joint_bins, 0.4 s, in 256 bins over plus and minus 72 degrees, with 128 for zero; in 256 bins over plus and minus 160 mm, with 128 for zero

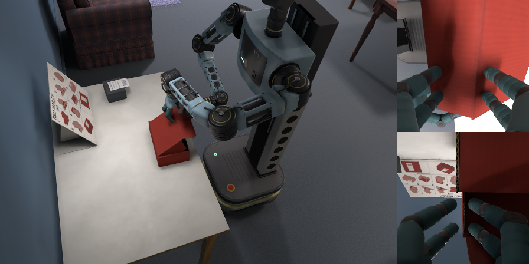R joints 25 36 -99 109 -64 -90 17, 393 -98 749, 100 -1 -9, 1 100 -3, 14, tips 19 -15 131, 19 15 131, -19 15 131, -19 -14 131. L joints 78 10 -92 87 85 -87 -105, 407 -34 804, -12 0 -99, 99 -3 -12, 52, tips 19 34 131, 19 -34 131, -19 -35 131, -19 34 131. Torso joints 623. Base. Camera 675 833 1839, -24 -57 -79, -94 33 5

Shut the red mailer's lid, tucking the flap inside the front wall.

122 139 118 141 118 121 128 69 128 130 128 128 127 128 128 126 128 128 129 128 128 128 128 128 128 128 128 119 128 128 128 128 128 128 128 128 128 128 128 128 128 128 128 128
